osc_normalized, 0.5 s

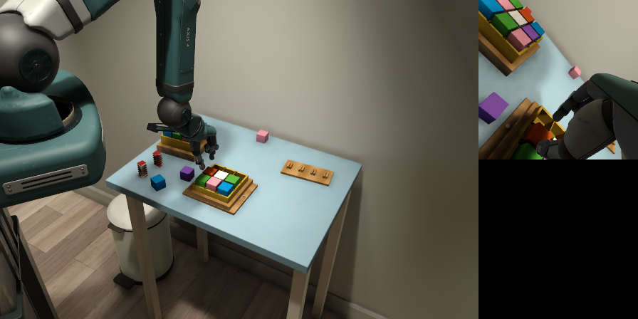R 424 202 92, 8 -9 -99, 80 60 1, 20, tips 15 22 125, 15 71 126, 6 43 70. Base. Camera 103 -634 743, 36 72 -59, 90 -44 2

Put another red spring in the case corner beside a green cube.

[-0.296, 0.238, 0.019, -0.138, -0.099, 0.454, 0.64, 0.000, 0.007, 0.000, 0.001, -0.009, -0.006, 0.001, -0.001, 0.024, 0.000, 0.000, 0.000]
